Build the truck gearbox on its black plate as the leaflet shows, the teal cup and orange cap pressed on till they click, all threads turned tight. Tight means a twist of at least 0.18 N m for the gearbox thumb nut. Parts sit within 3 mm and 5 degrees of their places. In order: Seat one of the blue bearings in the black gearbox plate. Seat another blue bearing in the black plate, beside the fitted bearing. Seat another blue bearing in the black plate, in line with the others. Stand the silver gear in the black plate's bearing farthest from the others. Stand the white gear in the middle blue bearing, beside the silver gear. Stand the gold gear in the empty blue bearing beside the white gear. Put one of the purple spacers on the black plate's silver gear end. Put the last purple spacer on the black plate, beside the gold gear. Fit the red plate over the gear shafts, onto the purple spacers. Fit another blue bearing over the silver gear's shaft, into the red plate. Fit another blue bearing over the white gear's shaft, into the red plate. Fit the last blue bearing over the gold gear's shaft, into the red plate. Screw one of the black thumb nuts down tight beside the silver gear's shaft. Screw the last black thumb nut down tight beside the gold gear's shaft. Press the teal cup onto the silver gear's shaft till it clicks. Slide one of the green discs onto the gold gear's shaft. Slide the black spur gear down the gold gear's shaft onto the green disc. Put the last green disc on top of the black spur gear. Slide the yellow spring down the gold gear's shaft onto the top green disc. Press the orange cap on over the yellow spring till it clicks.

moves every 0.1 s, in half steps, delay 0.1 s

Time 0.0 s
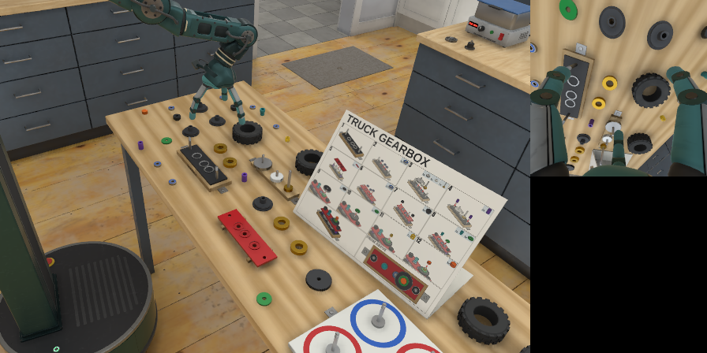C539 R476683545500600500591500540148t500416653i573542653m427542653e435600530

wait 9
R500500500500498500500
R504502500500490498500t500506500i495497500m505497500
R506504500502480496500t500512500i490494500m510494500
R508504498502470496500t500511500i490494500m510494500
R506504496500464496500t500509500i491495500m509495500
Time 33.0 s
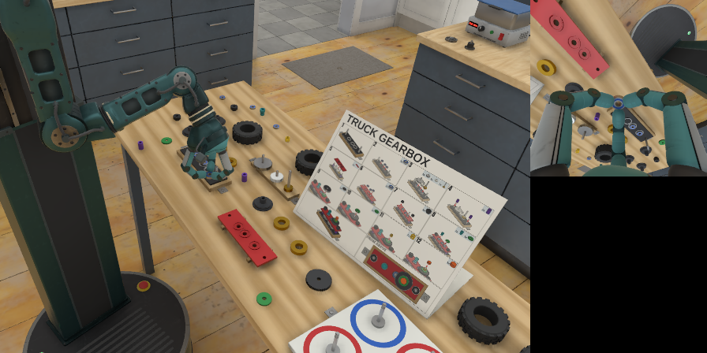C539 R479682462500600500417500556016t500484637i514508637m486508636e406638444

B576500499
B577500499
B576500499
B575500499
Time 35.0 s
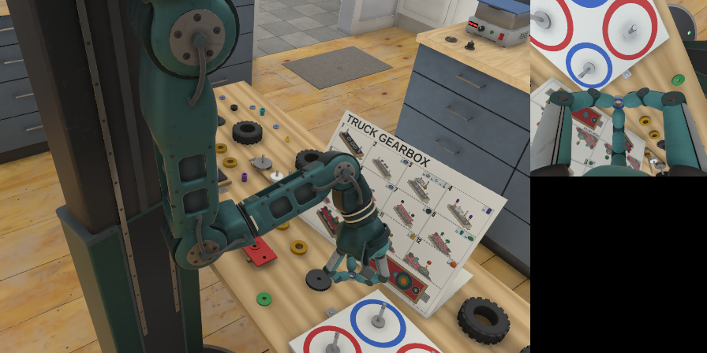C539 R553682391500600500418500557016t500484637i514508637m486508637e480638374

R502500501 B500500535
B500500544
B500500552
R499500502 B500500560
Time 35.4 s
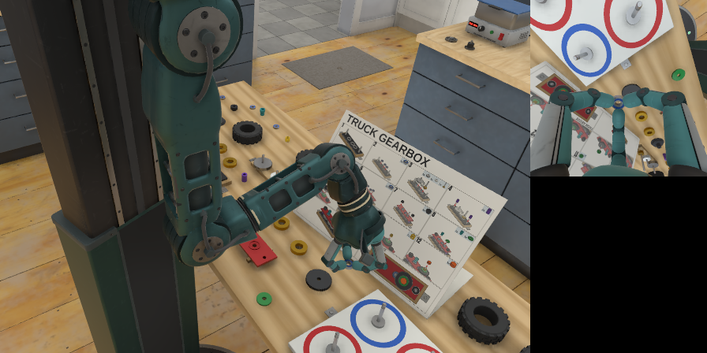C539 R552682400500600500413500549016t500484637i514508637m486508637e481638375

B500500566
B500500572
B500500576
B500500581
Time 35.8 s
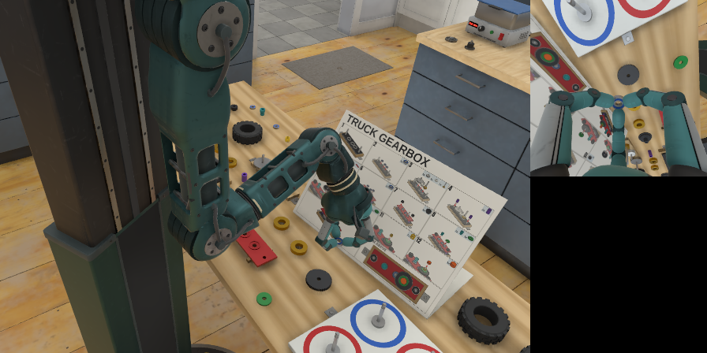C539 R548682416500600500405500532016t500484637i514508637m486508637e483638378

B500500584
B500500586
R498500501 B500500586
Ri479489482m521489482 B500500587
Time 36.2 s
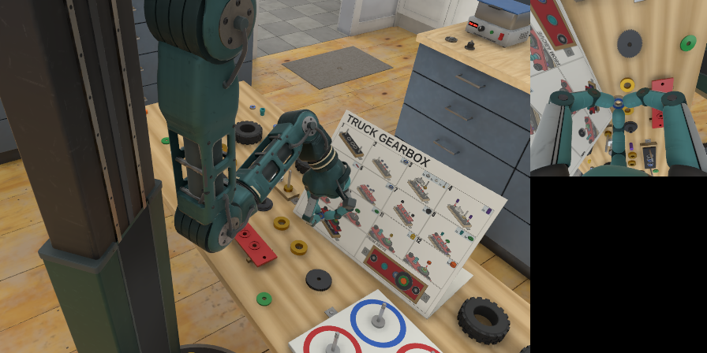C539 R538682436500600500400500506016t500484637i514508637m486508637e485638384

B500500586
B500500584
B500500579
B500500575
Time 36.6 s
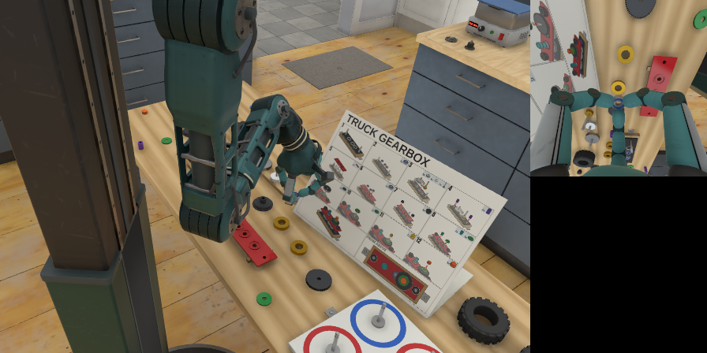C539 R524682453500600500402500482016t500484637i514508637m486508637e486638389

B500500570
B500500564
B500500556
B500500548
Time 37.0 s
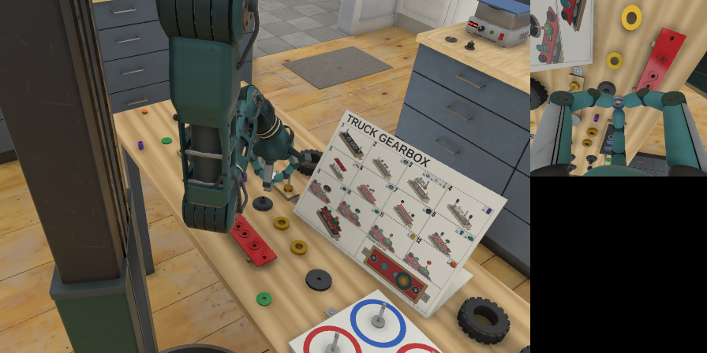C539 R512682462500600500406500465016t500484637i514508637m486508637e485638392

R502500500 B500500540
B500500531
B500500522
B500500512
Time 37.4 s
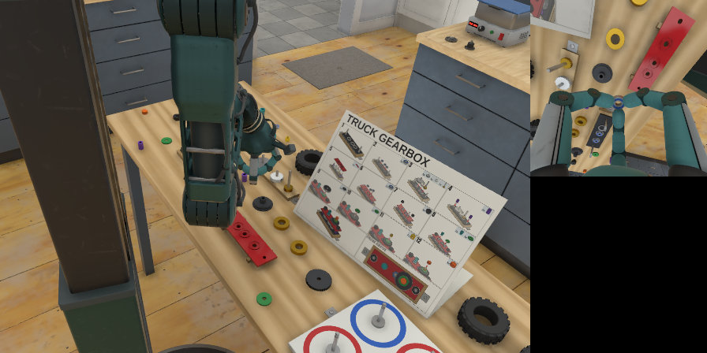C539 R503682467500600500411500454016t500484637i514508637m486508637e485638394

R502498498
hold
hold
hold
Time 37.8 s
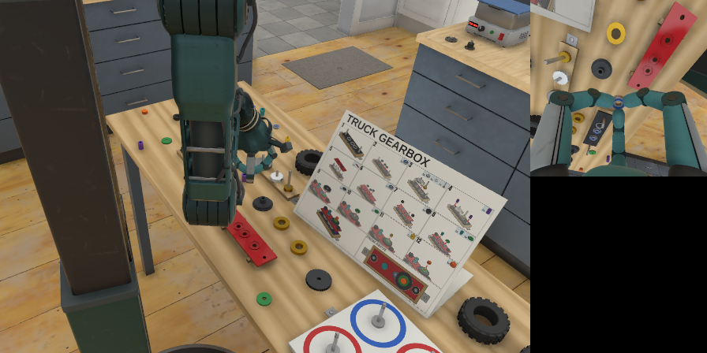C539 R501682468500600500412500452016t500484637i514508637m486508637e484638394

hold
R494500506500494500500i479489482m521489482
R489502514500488500500i479489482m521489482
R479504527500478500500i479489482m521489482
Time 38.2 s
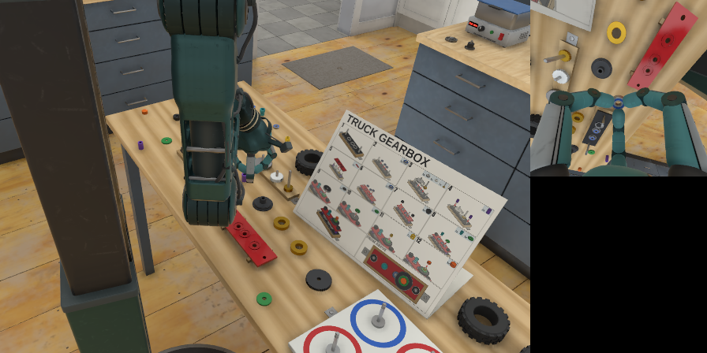C539 R501682468500600500414500450016t500484637i514508637m486508637e484638394

R471506537500470500500i479489482m521489482
R466508543500464500500i479489482m521489482
R464508545500464500500i479489482m521489482
R462510546500464500500i479489482m521489482
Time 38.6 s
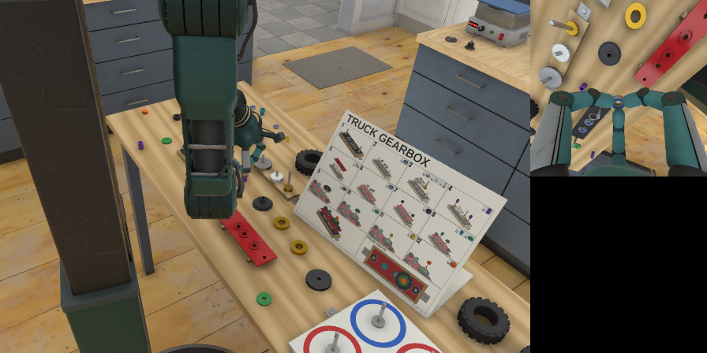C539 R495683476500600500426500432016t500484637i514508637m486508637e484638398

R464512545500464500500i479489482m521489482
R464514545500464500500i479489482m521489482
R462516548500464502500i479489482m521489482
R460518550502464502500i479489482m521489482
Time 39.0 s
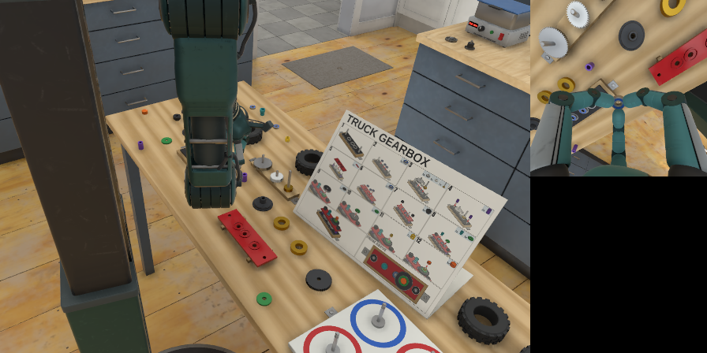C539 R487686485501600499446500416016t500484637i514508637m486508637e484637405

R460522550502464502500i479489482m521489482
R460524550502464500500i479489482m521490482
R460528552500464500500i479489482m521490482
R462534550500466500500i479489482m521490482
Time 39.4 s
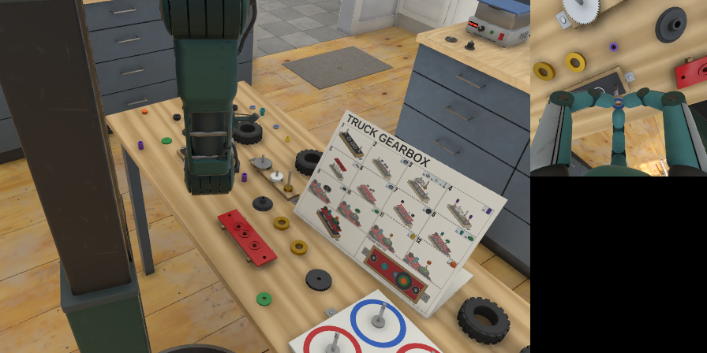C539 R479691496501600500470500405016t500484637i514508637m486508637e482636412

R466538543500470502500i479489482m521490482
R475530529502478502500i479489482m521490482
R485518519502486500500i479489482m521490482
R492508508i479489482m521490482
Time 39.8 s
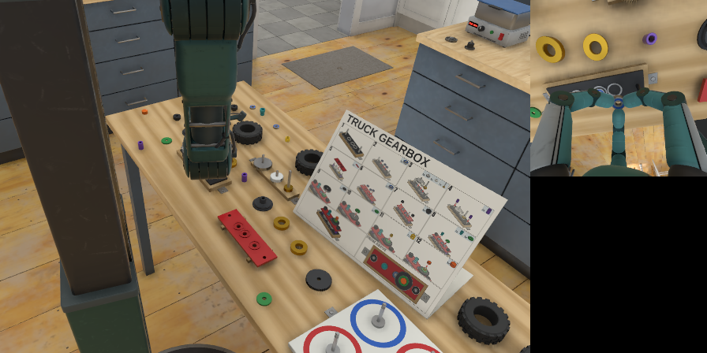C539 R472698504500600500489500401016t500484637i514508637m486508637e480633422

R496504504500498500500i479489482m521490482
Ri479489482m521490482
Ri479489482m521490482
Ri479489482m521490482
Ri479489482m521490482
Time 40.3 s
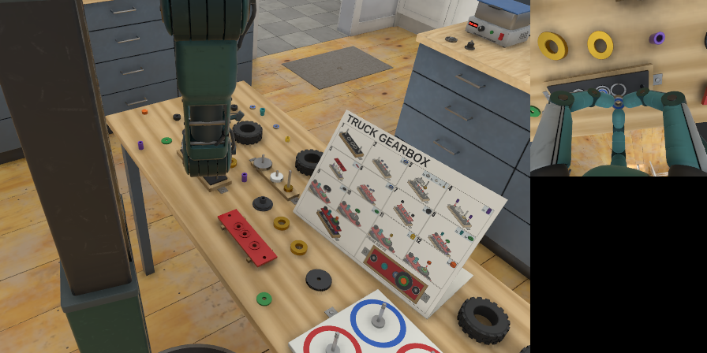C539 R472698505500600500490500400016t500484637i514508637m486508637e480633422

R500502498i479490482m521490482
R500514498i479490482m521490482
R500526498i479490482m521490482
R500532500i479490482m521490482
R498532500i479490482m521490482
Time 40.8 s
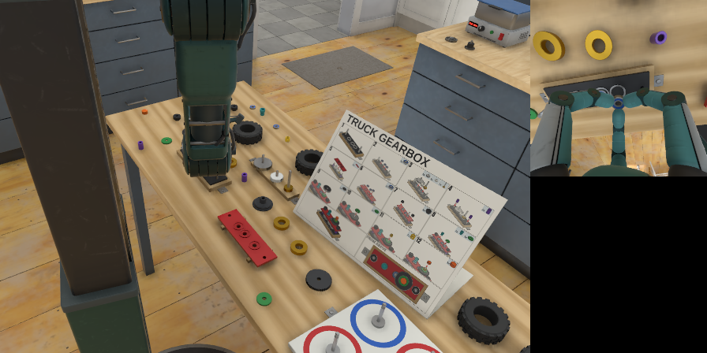C539 R472702504500600500490500400016t500484637i514508637m486508637e480633423

R498526500i479490482m521490482
R500518500i479490482m521490482
R500512500502512500500i479490482m521490482
R500508500502522500500i479490482m521490482
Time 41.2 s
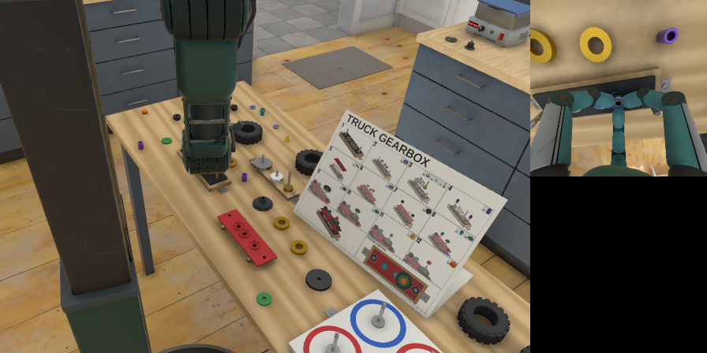C539 R472706505500600500490500400016t500484637i514508637m486508637e480633424

R500506500502522500500i479490482m521490482
R500504500500516500500i479490482m521490482
R500506498500504500500i479490482m521490482
R500508498498494500500i479490482m521490482
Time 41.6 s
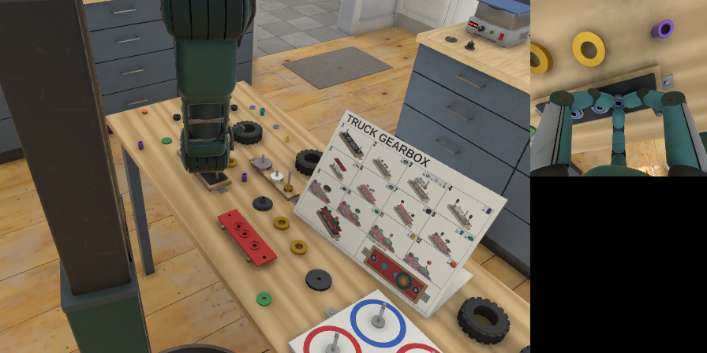C539 R472707505500600501477501403016t500484637i514508637m486508637e479632425

R500512498500482500500i479490482m521490482
R500512498500476500500i479490482m521490482
R500512498500482500500i479490482m521490482
R502512498498492500500i479490482m521490482
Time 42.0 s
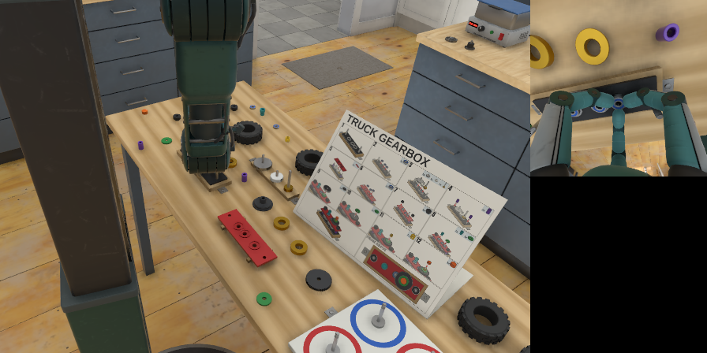C539 R472708505500600501488501401016t500484636i514508637m486508637e480632424

Ri479490482m521490482
Ri479490483m521490483
Rt500512491i483492488m517492488
R500510498t500504497i494497496m506497496
R500508498t500499500i500500501m500500501
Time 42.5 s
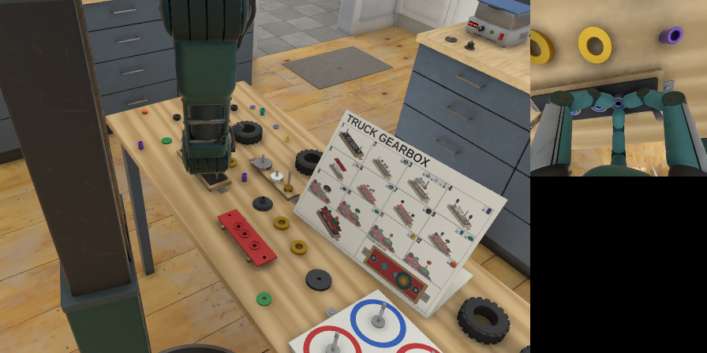C539 R472708505500600501490501401016t500484636i514508637m486508637e480633424

R500506498t500498500i501501500m499501500
R500504498t500498500i502501500m498501500
R500500498t500497500i503502500m497502500
R502496498t500495500i505503500m495503500
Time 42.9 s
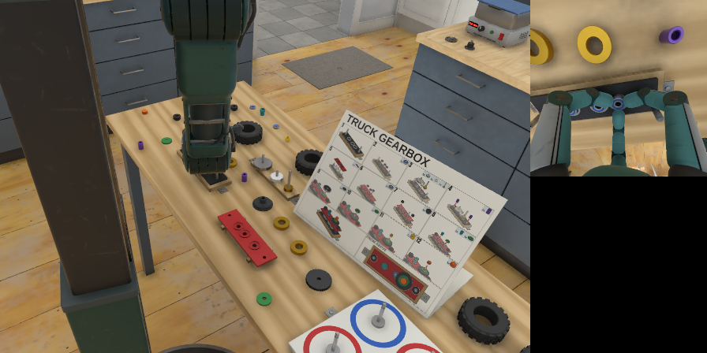C539 R472708505500600500490500400019t500482636i515509636m485509637e480633424

R502486500i504502500m497502500
R502474500t500498500
R502456500
R506446502
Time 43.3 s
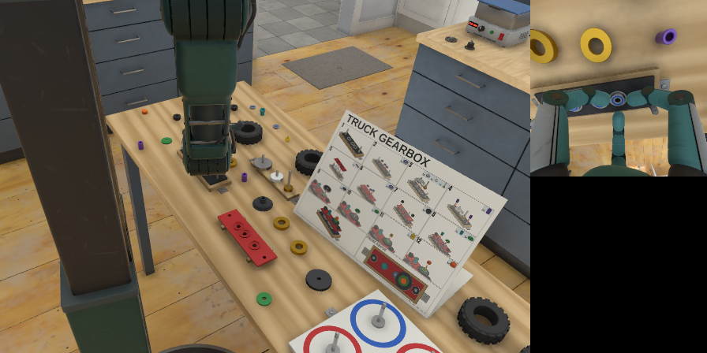C539 R472704504500600500490500400027t500478636i519511636m481511637e480633423

R524448507500506500500
R547460512498512500500
R573474519498520500500
R593486524500524500500
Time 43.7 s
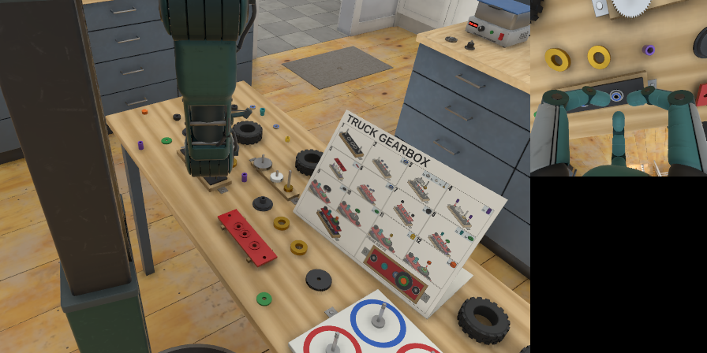C539 R478695506500600500485500401028t500478636i519511636m481511637e481633422

R603498526500526500500
R603504526500524500500
R593508524500522498500
R581512521500518498500
